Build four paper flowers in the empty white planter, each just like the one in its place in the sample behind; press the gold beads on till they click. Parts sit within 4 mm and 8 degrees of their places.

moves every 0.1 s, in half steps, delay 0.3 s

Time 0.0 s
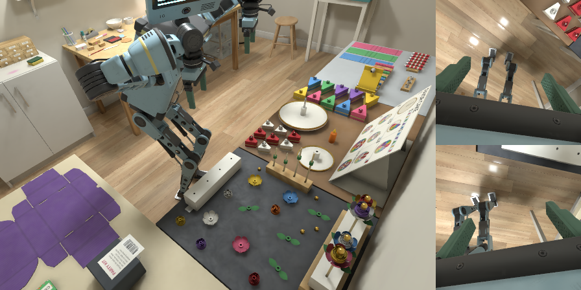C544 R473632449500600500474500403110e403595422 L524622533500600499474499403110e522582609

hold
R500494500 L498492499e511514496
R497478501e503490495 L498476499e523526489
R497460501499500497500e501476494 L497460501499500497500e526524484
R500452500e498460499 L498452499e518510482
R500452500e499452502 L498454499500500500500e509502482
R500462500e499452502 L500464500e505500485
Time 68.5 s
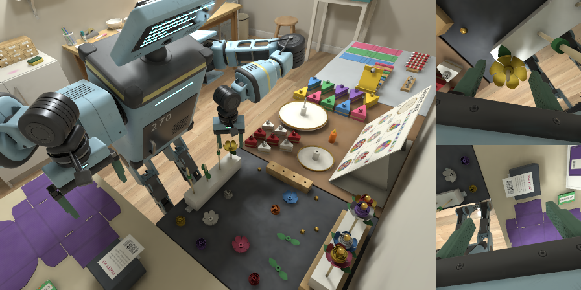C544 R428619334500600500437500422110e353582338 L501674431502600500400502500068e557606479

L545498466500482500500
L561522455500480500500
L569538449500478500503e505522503
L572546446500480500500e502524493
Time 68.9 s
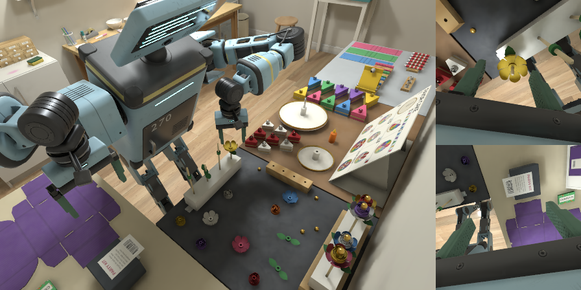C544 R428619334500600500437500422110e354582338 L504667428502600500400502491068e557600481

L571548444500480500500e500528484
L571548444498480501500e499532483
L572546443497480500500e498528481
L572548446499480498500
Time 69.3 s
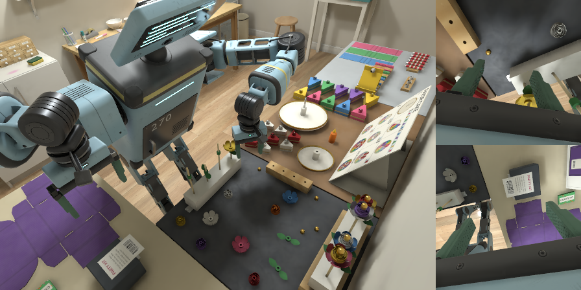C544 R428619334500600500437500422110e353582338 L520675416501600501403501476071e558605481

L571548447500480500500
L571546444500480500500
L568546444499480498500
L559538452497482500500
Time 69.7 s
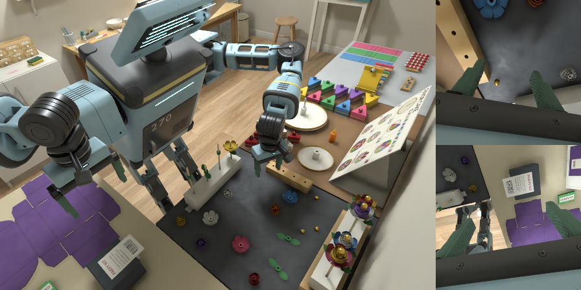C544 R428619334500600500437500422110e354582338 L536685404501600500408501461071e557612476

L548532461497482500500
L534522472499484498500
L520514484500488500500
L509506492
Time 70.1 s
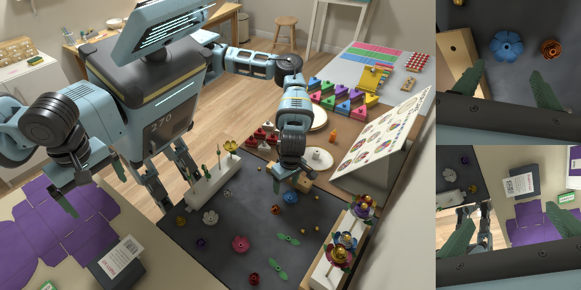C544 R428619334500600500437500422110e354582338 L550695394500600500415500448071e555619468

hold
hold
hold
L499514498500500500497
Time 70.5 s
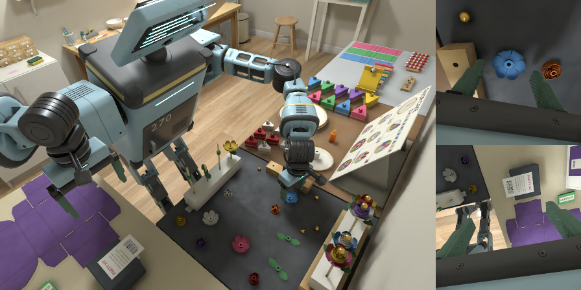C544 R428619334500600500437500422110e354582338 L554697390500600500419500442071e553622464

L497530497500500500496
L497534500
L500526500499500498497
L500514500
L500504500500500500497
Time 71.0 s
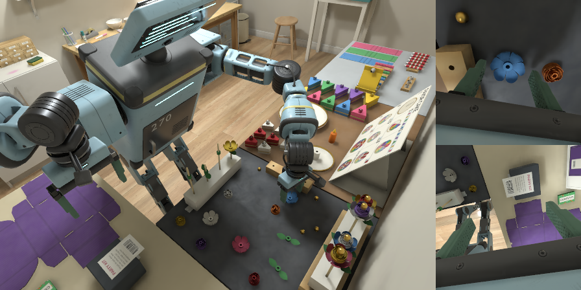C544 R428619334500600500437500422110e354582338 L554701390500600500419500442067e552624463

L500500500
L500500500500500500497
hold
L500500500500500500497
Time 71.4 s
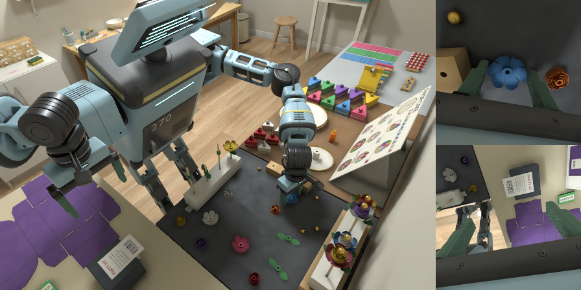C544 R428619334500600500437500422110e354582338 L554704390500600500419500442061e552626463

hold
hold
L500500500500500500497
hold
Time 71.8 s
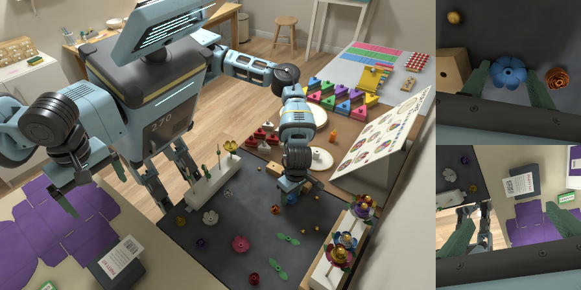C544 R428619334500600500437500422110e354582338 L554704390500600500419500442056e552626463

hold
L498486501500496500500
L493470501500492500500
L471452503500490500500e506466508
L444444507500488500500e506458508
L424444511500486500500
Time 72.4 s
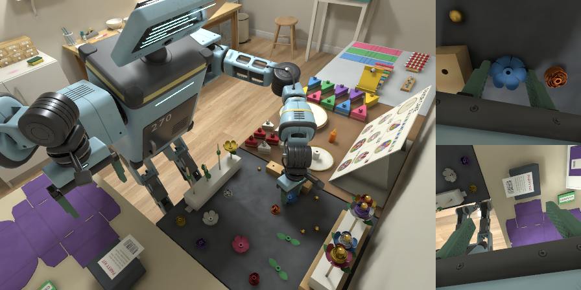C544 R428619334500600500437500422110e354582338 L553702390500600500420500440055e552625463

L412450513500486500500
L408454511500486500500
L408456511501486502500
L406458512501486502500
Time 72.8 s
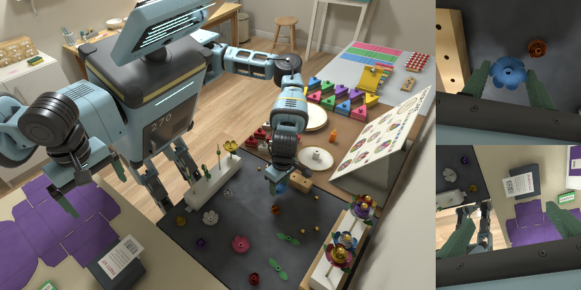C544 R428619334500600500437500422110e353582338 L540690392501600499426500433055e553617465

L406456512500486500500
L406456512500486500500e485466476
L406458512501488502500e482464471
L406458512501488502500
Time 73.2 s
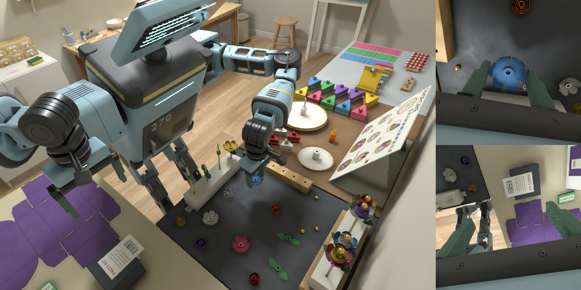C544 R428619334500600500437500422110e354582338 L519681395501600500434500425055e552612463

L411458511500486500500
L421462511498486501500
L434470508500486503500
L455480506501490502500
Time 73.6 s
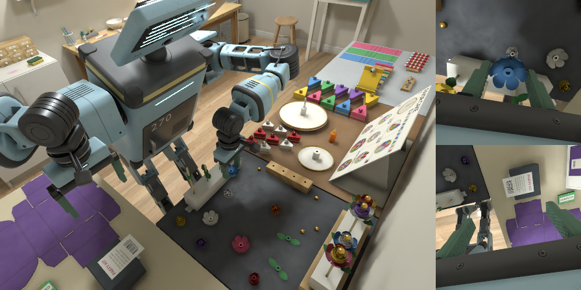C544 R428619334500600500437500422110e354582338 L499671397501600500441500419055e548604456

L474488503500494500500
L488494502500496500500
L496498501
hold
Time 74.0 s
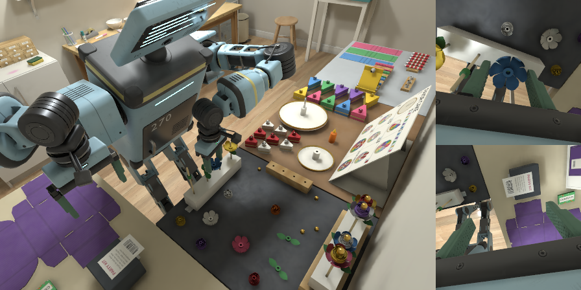C544 R428619334500600500437500422110e354582338 L486665399500600500449500414055e543600449

hold
L486504509
L470508517
L468508518
L474506516
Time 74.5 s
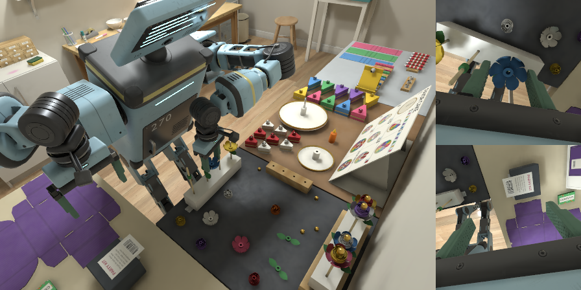C544 R428619334500600500437500422110e354582338 L485665399500600500450500413055e542600449

L485508510
L494510502
L500512500
L500514500
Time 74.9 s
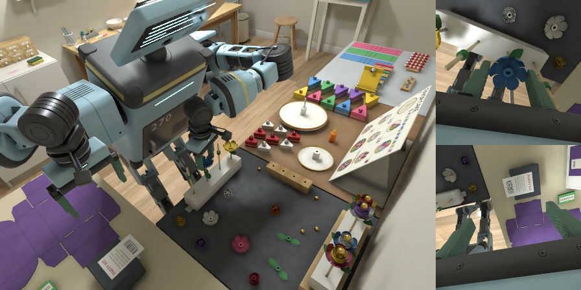C544 R428619334500600500437500422110e353582338 L480666402500600500450500413055e540600446

hold
hold
hold
L500510500
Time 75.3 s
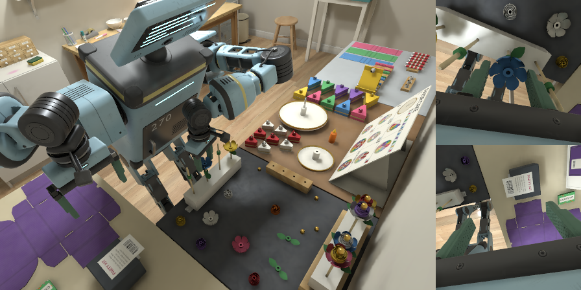C544 R428619334500600500437500422110e353582338 L478669403500600500450500413055e540602446

L500520500e497502497
L500524500
L502522499
L500518500
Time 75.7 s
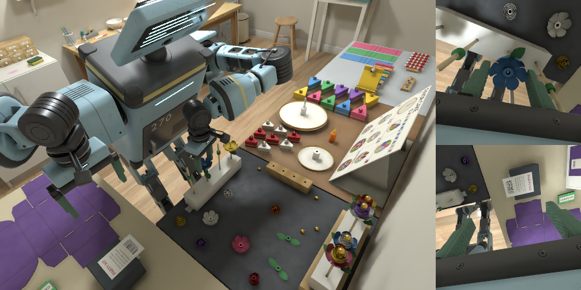C544 R428619334500600500437500422110e353582338 L478670403500600500450500413055e540602446

L500512500
hold
L500504500500500500513
hold
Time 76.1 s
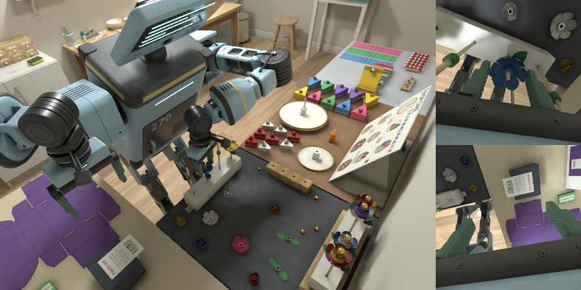C544 R428619334500600500437500422110e353582338 L478675403500600500450500413055e540604445

hold
hold
hold
hold
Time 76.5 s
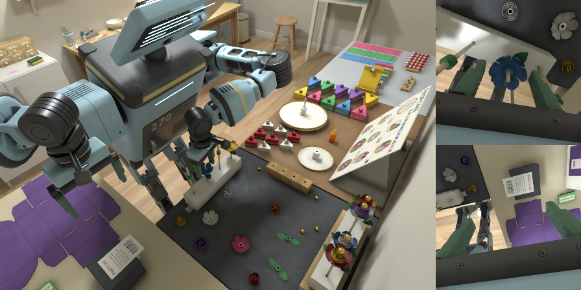C544 R428619334500600500437500422110e353582338 L478676403500600500450500413068e540604445

L500482500
L500466500500498500500
L504456499500492500500
L513458494500484500500
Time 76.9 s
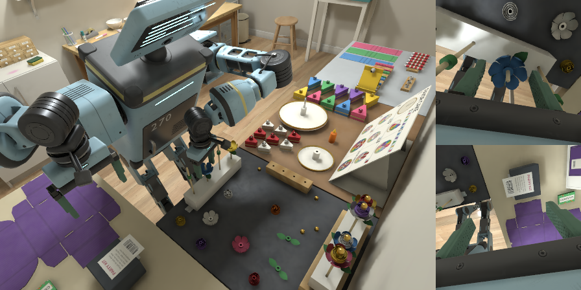C544 R428619334500600500437500422110e353582338 L478676403500600500450500413068e540604445

L537484482500476500500
L561518470500470500500
L575546465500466500500
L577562465500468500477
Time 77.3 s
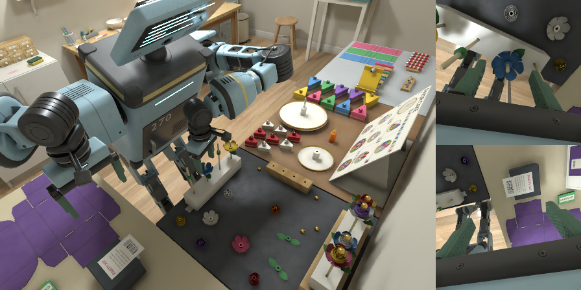C544 R428619334500600500437500422110e353582338 L480667402500600500456500410068e540600447

L561572476500468500500
L537580488500468500500e507538502
L508580504499468498500
L489572512499470498500
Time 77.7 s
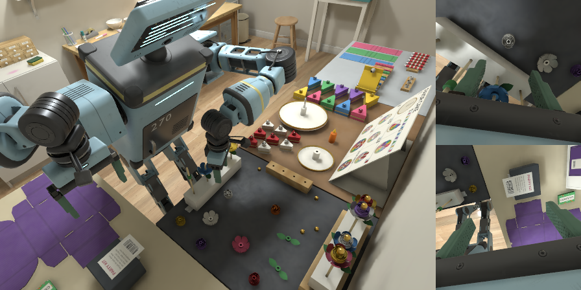C544 R428619334500600500437500422110e353582338 L495676395500600500478500402061e545606451

L486550509499476498500
L492534506500482500500
L497516503498490501500
hold
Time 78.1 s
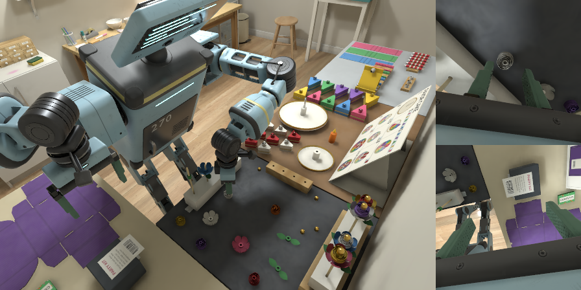C544 R428619334500600500437500422110e354583338 L498693395500600500503500400045e545615450

L500500500500500500500
hold
L500502500500500500497
L500512500500500500496
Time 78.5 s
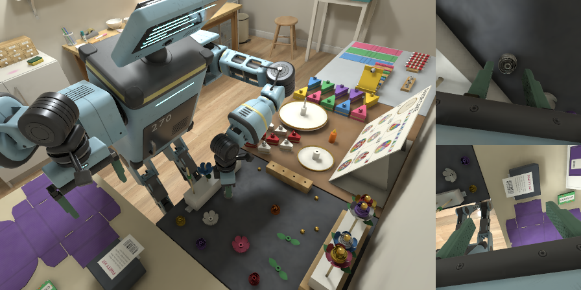C544 R428619334500600500437500422110e354583338 L497697396500600500511500401045e545618450

L501524502500500500497
L501528502
L500522500500500500497
L500512500
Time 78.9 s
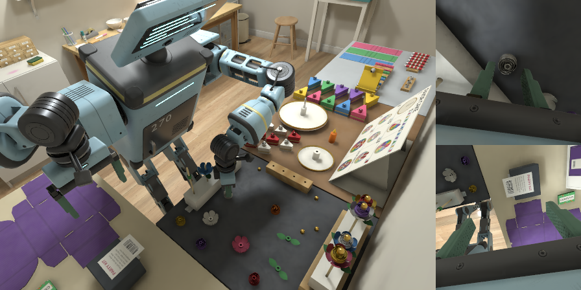C544 R428619334500600500437500422110e354583338 L497698396500600500511500401041e545618450

L500504500500500500497
hold
L500500500500500500497
hold
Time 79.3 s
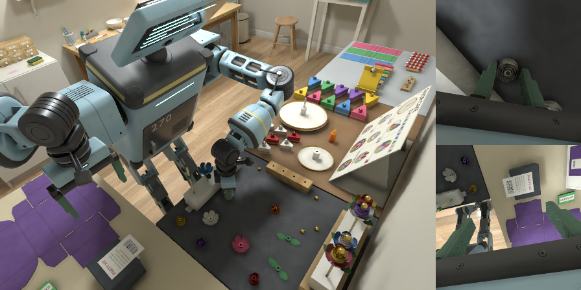C544 R428619334500600500437500422110e354583338 L497703396500600500511500401036e545621450

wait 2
L500486500500508500500
L500466500500514500500
L500438500500520500500
L500416500500524500500
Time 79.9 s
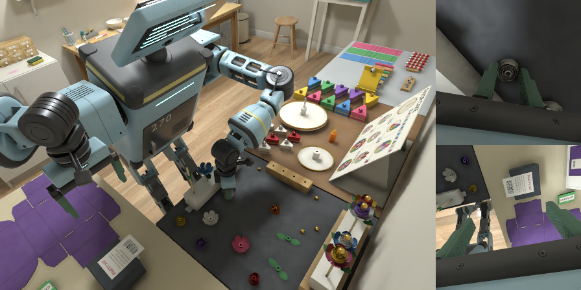C544 R428619334500600500437500422110e354583338 L497703396500600500510500401032e545621450

L500402500500526500500
L496398501500526500500e500436510
L484400506502526499500e493436504
L468410511502528499500e487444497
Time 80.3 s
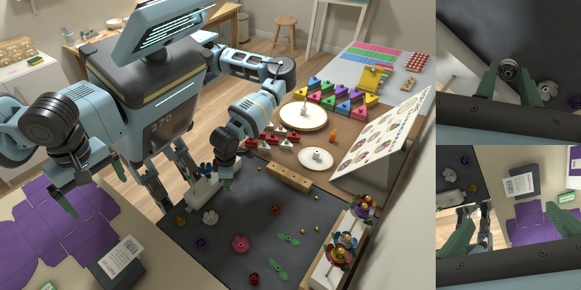C544 R428619334500600500437500422110e354583338 L497688396500600499494499400032e546614451

L451438517501528502500
L444462520501526502500
L453482515500520500500
L471494508500514500500
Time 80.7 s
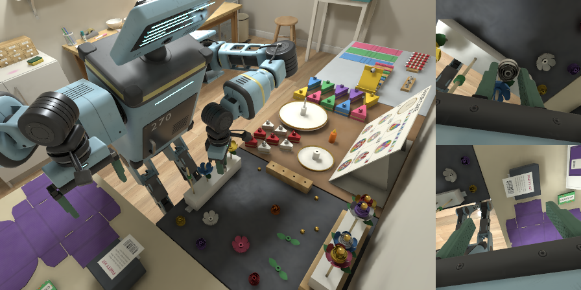C544 R428619334500600500437500422110e353582338 L492667398500600499473500404032e545600452

L488500505
hold
hold
L500500500
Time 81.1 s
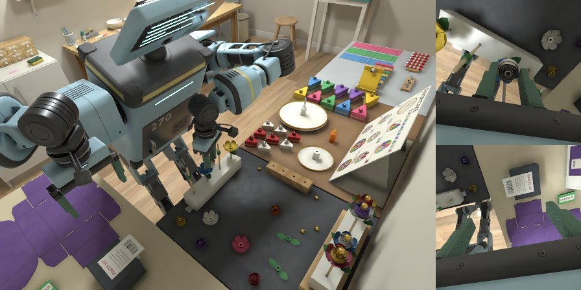C544 R428619334500600500437500422110e353582338 L483663401500600500460500408032e542597449

L496500501
L484504506
L473508512
L476508512
L485508507
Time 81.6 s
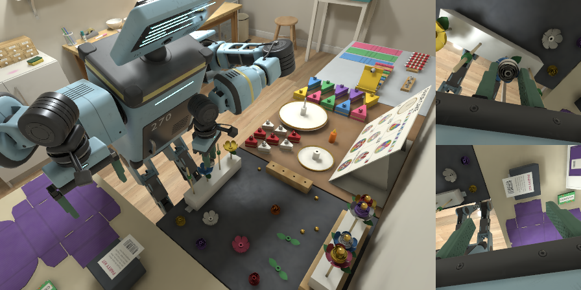C544 R428619334500600500437500422110e353582338 L483663401500600500460500408032e542598449

L494508502
L498510501
L500512500
L500512500
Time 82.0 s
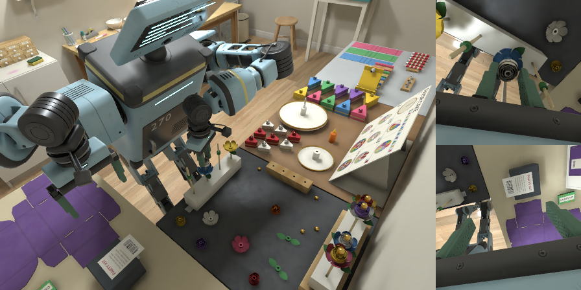C544 R428619334500600500437500422110e353582338 L478665403500600500461500408032e540598447

L500508500
hold
hold
hold
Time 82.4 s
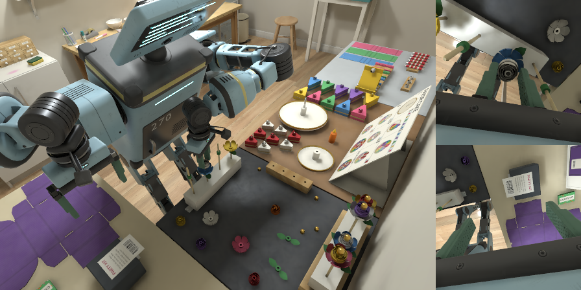C544 R428619334500600500437500422110e353582338 L478668403500600500460500408032e540599446

L500508500
L500516500
L500518500
L500516500
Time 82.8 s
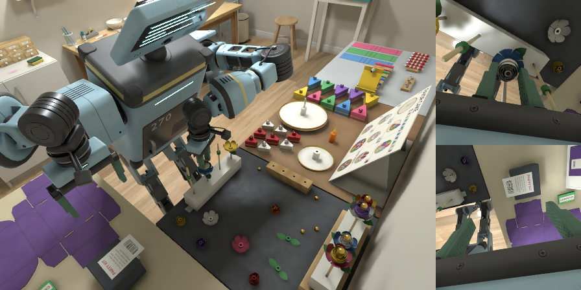C544 R428619334500600500437500422110e353582338 L478668403500600500460500408032e540600446

L500512500
L500506500500502500510
hold
L500500500500500500500
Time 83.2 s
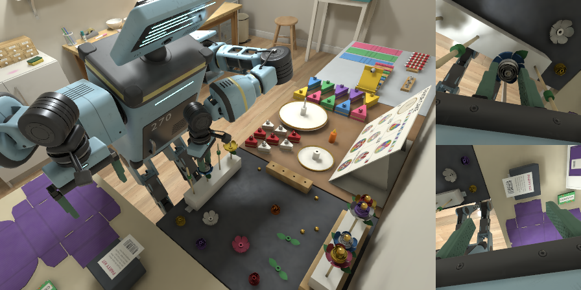C544 R428619334500600500437500422110e353582338 L478672403500600500461500408032e540602446

hold
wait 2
L500484500
L504466499
L523456494
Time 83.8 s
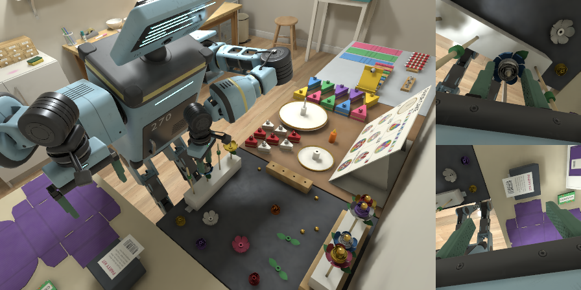C544 R428619334500600500437500422110e353582338 L478672403500600500460500408042e540602445

L546454490500500500486
L574462486499500498500
L596470478500502497500e529484548
L606478478
